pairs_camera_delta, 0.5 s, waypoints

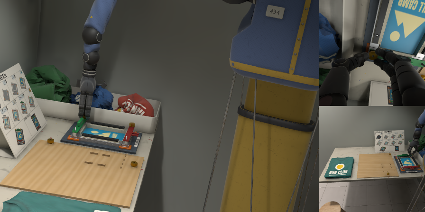R -340 33 2302, -14 95 28, 8 29 -95, 13, tips 0 -19 177, 15 18 179, -15 16 178. Camera 803, 15 -95 -28

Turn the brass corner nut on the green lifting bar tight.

position x=+3 y=-1 z=-1 rotation rx=-8.3 ry=+54.1 rz=+16.1 grip=-13 thumb thumb_x=+0 thumb_y=+11 thumb_z=-4 index index_x=+0 index_y=-9 index_z=-3 middle middle_x=+0 middle_y=-7 middle_z=-3
